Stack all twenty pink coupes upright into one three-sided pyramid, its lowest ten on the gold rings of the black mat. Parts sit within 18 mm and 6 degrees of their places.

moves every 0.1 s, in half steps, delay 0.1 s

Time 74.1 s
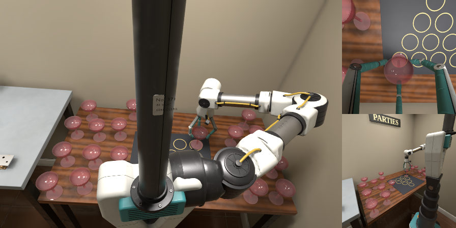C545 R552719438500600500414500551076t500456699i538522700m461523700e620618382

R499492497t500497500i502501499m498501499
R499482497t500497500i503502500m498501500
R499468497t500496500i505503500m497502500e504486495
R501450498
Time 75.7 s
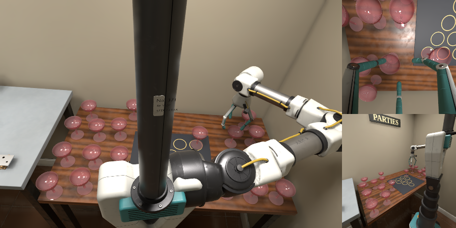C545 R598704443499600500414499551088t500450699i544525699m457525700e634620358

R640518512
R632516511
R612512508
R585508505
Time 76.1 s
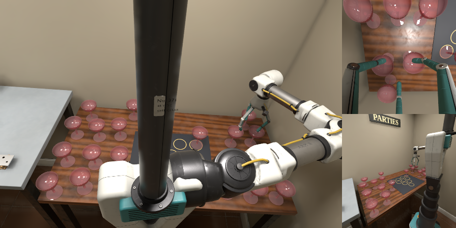C545 R623708446499600500414499551088t500450699i544525699m457525700e635621355

R554504503
R529500502
R513498500
hold
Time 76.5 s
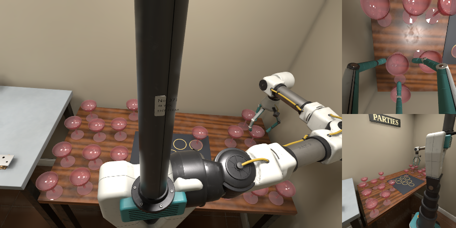C545 R630709447500600500414500551088t500450699i544525699m457525700e635622355

hold
hold
hold
R497518497
R499538497
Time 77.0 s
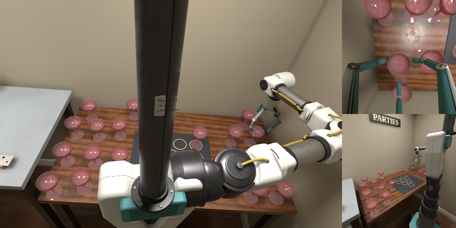C545 R630709447500600500414500551088t500450699i544525699m457525700e635622355

R499552496e495500515
R499550497
R498540495
R497528497
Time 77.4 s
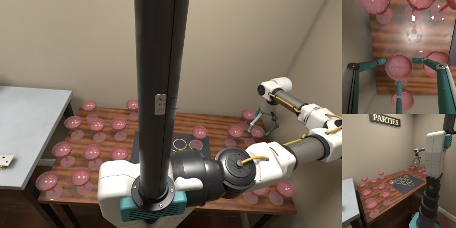C545 R630718447500600500414500551088t500450699i544525699m457525700e634622357

hold
hold
hold
hold
Rt500503500i498499500m502498500
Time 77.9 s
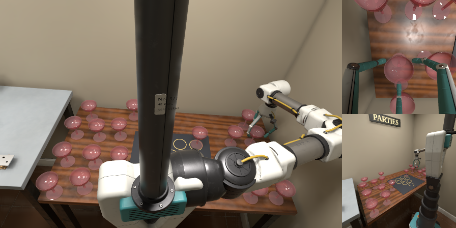C545 R630720447500600500414500551087t500451699i543525699m457525700e634622357

Rt500505500i496498500m504497500
Rt500505500i496498500
Rt500505500i496498500m504498500
Rt500501500i499500500m501500500
Rt500504499i495497499m505497499
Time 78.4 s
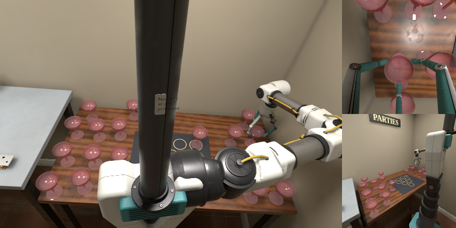C545 R630720447500600500414500551076t500456699i539523699m462522699e634622357

R499494497
R499474497t500505500i494496500m505497500
R499446497m505497500
R497406497
R492376497
R482360496
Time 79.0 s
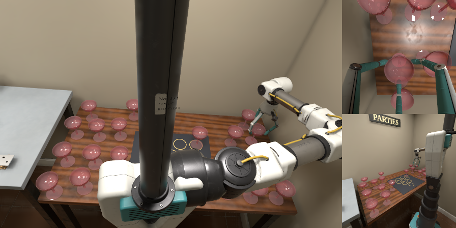C545 R630709447500600500414500551076t500456700i539523700m462522700e635621355

R468358495
R439372493
R410394489
R383426488
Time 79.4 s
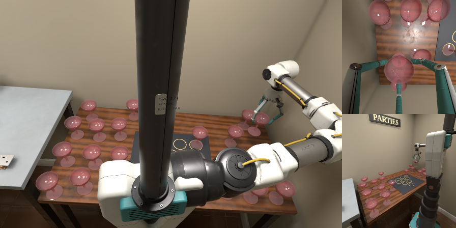C545 R623688446500600501414500551076t500456700i539523700m462522700e635619354

R364454487
R356478486
R352494485
R352504485
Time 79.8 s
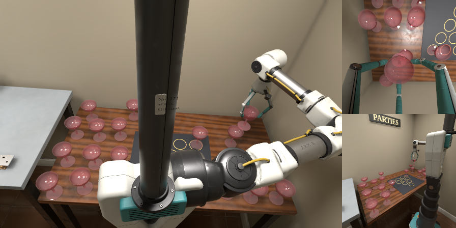C545 R604683445500600500414500551076t500456700i539523700m462522700e634617358

R350508484
R350510484
R350510484
R352510485
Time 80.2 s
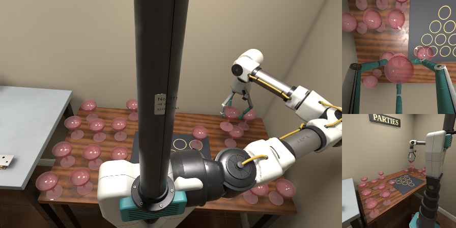C545 R577685442501600500414500551076t500456700i539523700m462522700e629616367

R352510485e452452568
R352510487i495495499m505498499e445434571
R352508485500502500500
R355504484
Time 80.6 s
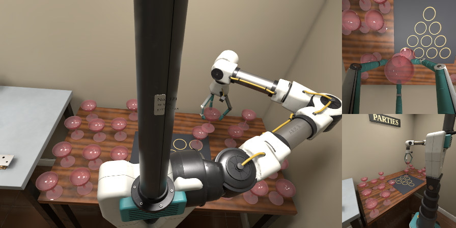C545 R556687441500600500414500551076t500456700i539522700m463522700e621608379

R363506485
R383504488
R410502491e451486546
R441500492i494497499m503497499
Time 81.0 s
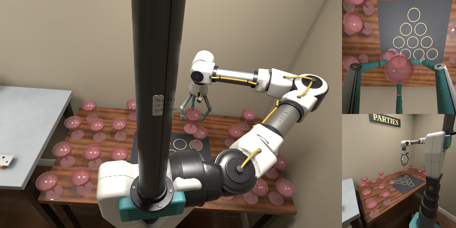C545 R535688439501600500414501552076t500456700i540522700m463522699e610604390

R466498494
hold
R492498497
hold
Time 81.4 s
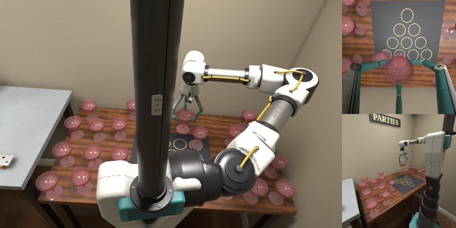C545 R530688438501600500414500552076t500456700i539523699m462522699e608603392

hold
hold
R497518497
R497544497
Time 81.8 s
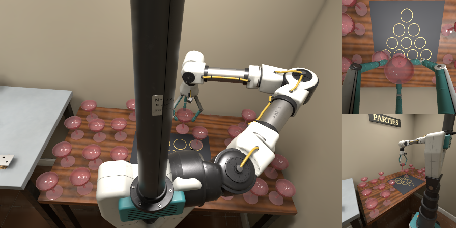C545 R529689439500600500414500552076t500456700i539523699m462522699e608603393

R499580497
R499604497e498544512
R499614497e495550515
R499610496e493546514
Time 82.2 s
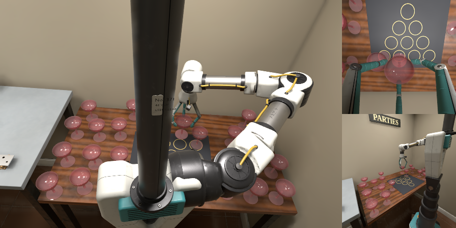C545 R529704439500600500414501552076t500456700i539523699m462522699e607609395

R497590497e494538511
R499570497
R499544497
R499524497i495495499m504498500
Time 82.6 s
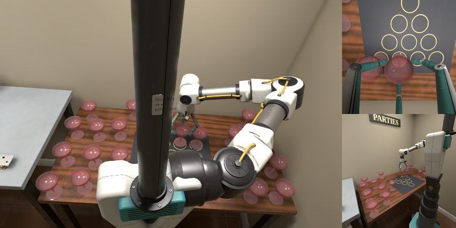C545 R529717438500600500414500552076t500456700i539523699m462522699e605615397

R499510497
hold
hold
hold
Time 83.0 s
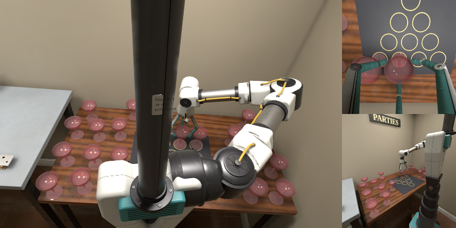C545 R529719438500600500414500552076t500456700i539523700m462522699e605615397

R499498497t500503500i496497500m503498500
R499500497t500501500i499499500m501499500
Rt500499500i501500500m499500500
R499498497t500499500i501501500m499501500
R499492497t500498500i501501500m498501500
R499482497t500497500i502501500m497502500
R497468497t500495500i504502500m495503500
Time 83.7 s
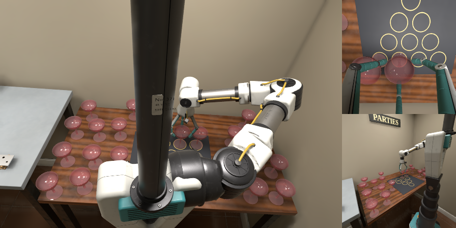C545 R530718438500600500414500552081t500453700i541524700m460523699e605615397

R499452497
R508424501
R521398507i500500499e522460474
R549394518i499500500e536458460
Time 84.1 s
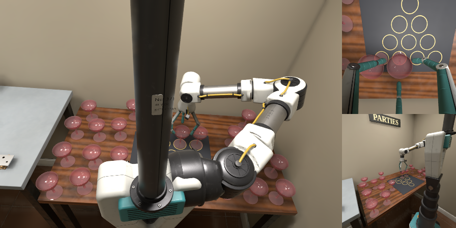C545 R531708439500600500414500552088t500450700i544525699m456525699e607611395

R575404529
R601432538
R618456545
R627480548
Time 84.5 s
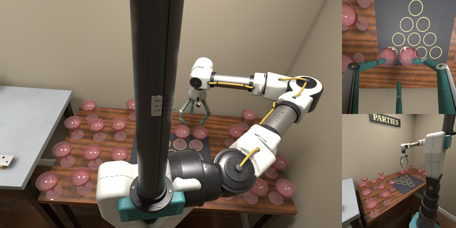C545 R547695446500600500414500552088t500450700i543525699m456525699e615608387

R629494549e539516457
R629504549i501500500e533516463
R628510551e526514469
R629514549e522518474
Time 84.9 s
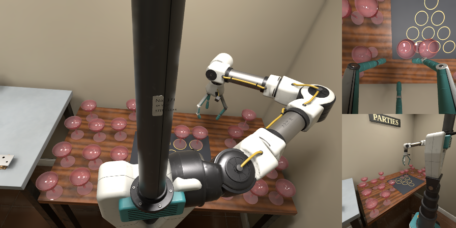C545 R566696453500600500414500551088t500450700i544525699m456525699e621610380

R629518549e515514482
R629520549
R629522549
R628522551
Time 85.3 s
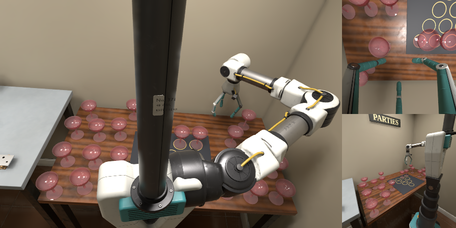C545 R587699462500600499414500551088t500450700i544525699m456525699e623613378

R627524550
R627524550e484510520
R625526547
R624526547
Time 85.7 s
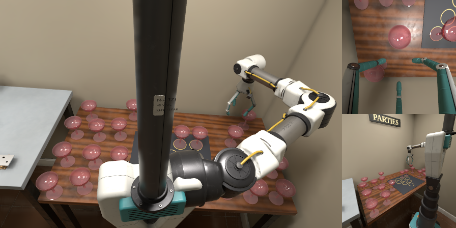C545 R608704470500600499414500552088t500450700i544525699m456525699e621615380

R614524543503498499500
R596520535
R572514526
R546508514
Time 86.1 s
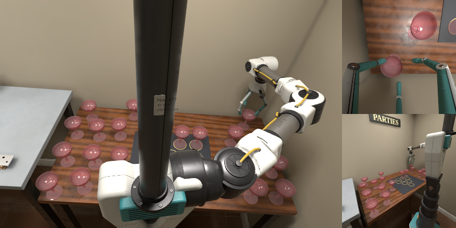C545 R624708477499600500414499551088t500450700i544525699m456525699e617617386

R525502507
R510500502
hold
hold
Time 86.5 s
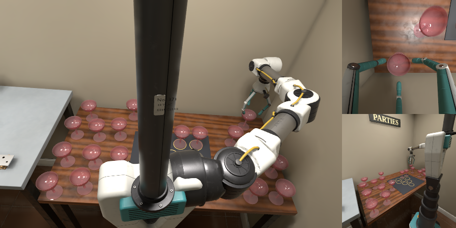C545 R628709479500600500414500551088t500450700i544525699m456525699e616618387

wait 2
R497516497
R499538497e485518518
R499552497e481520523
R499550496e484524522
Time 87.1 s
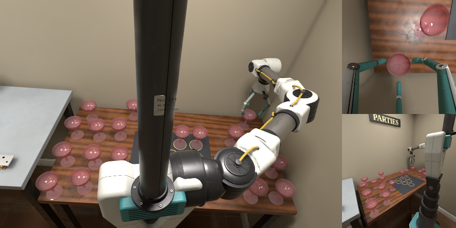C545 R628713479500600500414500551088t500450700i544525699m456525699e615620389

R498538495e488522517
R498526495e489518513
hold
hold
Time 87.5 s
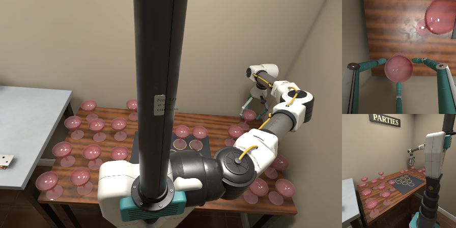C545 R628719479500600500414500551088t500450700i544525699m456525699e614622389

hold
hold
Rt500503500i498499500m502499500
Rt500505500i496497500m504497500
Rt500505500
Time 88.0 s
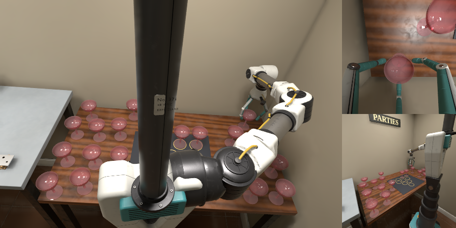C545 R628720479500600500414500551086t500451700i543525699m457525699e614622390

Rt500505500i496498500m504498500
Rt500501500i499500500m501500500
Rt500504499i495497499m505497499
R495492496
R491474495t500505500i494496500m505497500
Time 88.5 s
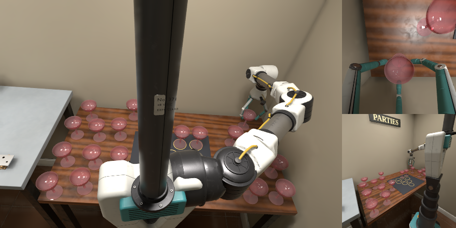C545 R628720479500600500414500551076t500456699i539523699m462522699e614622389

R480450491t500504500
R456424482
R431408473i495496499
R406406466
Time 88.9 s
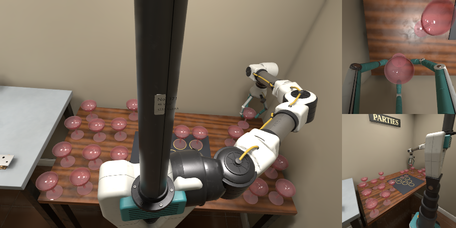C545 R624713478500600500414500551075t500457700i538522700m462522700e617618385

R390412463e520468469
R381424459e514470478
R375434457e510476484
R370444453e505482491
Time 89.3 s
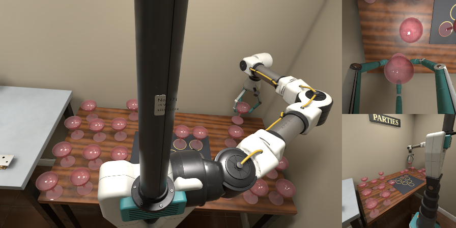C545 R607700472500600501414500551075t500456700i538522699m462522700e621613380

R368452454e499480497
R366460454
R364464453
R364468453
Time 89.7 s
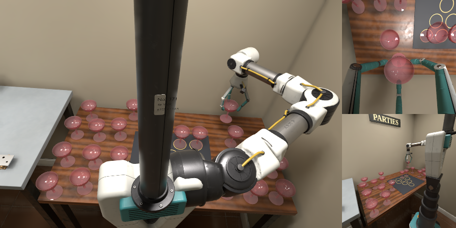C545 R586693465501600501414500551075t500457700i538522699m462522700e621610380

R362472452
R362478452e475484527
R362482452e470478532
R362486452e464474536
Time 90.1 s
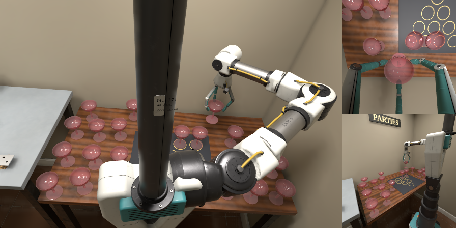C545 R564689458501600501414500551075t500457700i538522699m462522700e617607384

R360488452
R360492452
R359494454
R362498452e439482550
